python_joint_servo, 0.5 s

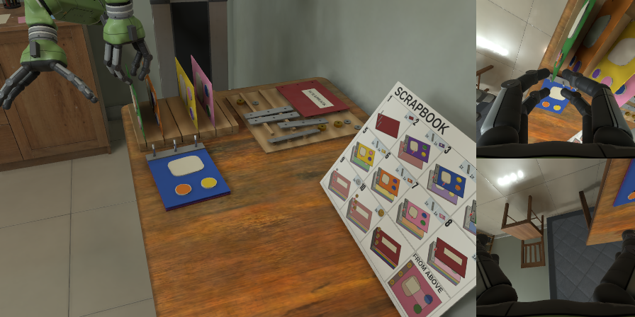R joints 23 -16 57 72 41 -90 -80, 599 -351 203, 64 0 -77, 8 100 6, 126, tips 18 -101 127, 18 101 129, -18 103 128, -18 -101 129. L joints -43 22 62 17 45 -127 34, 480 -170 216, 0 0 -100, -59 81 0, 18, tips 18 17 146, 18 -17 147, -18 -17 147, -18 17 147. Torso joints 742. Base. Camera 1463 -29 654, -80 11 -59, 13 99 0
right.servo_j([0.403, -0.283, 0.995, 1.252, 0.724, -1.564, -1.396])
right.gripper.move(0.126)
right.move_thumb(0.018, -0.101, 0.127)
right.move_index(0.018, 0.101, 0.129)
right.move_middle(-0.018, 0.103, 0.128)
right.move_ring(-0.018, -0.101, 0.129)
left.servo_j([-0.746, 0.388, 1.086, 0.300, 0.780, -2.212, 0.589])
left.gripper.move(0.018)
left.move_thumb(0.018, 0.017, 0.146)
left.move_index(0.018, -0.017, 0.147)
left.move_middle(-0.018, -0.017, 0.147)
left.move_ring(-0.018, 0.017, 0.147)
torso.move(0.742)
base.move(0.000, 0.000, 0.000)

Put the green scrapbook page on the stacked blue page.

right.move_index(0.018, 0.103, 0.128)
right.move_ring(-0.018, -0.102, 0.128)
left.servo_j([-0.813, 0.297, 1.157, 0.357, 0.830, -2.282, 0.342])
left.gripper.move(0.019)
left.move_index(0.018, -0.018, 0.147)
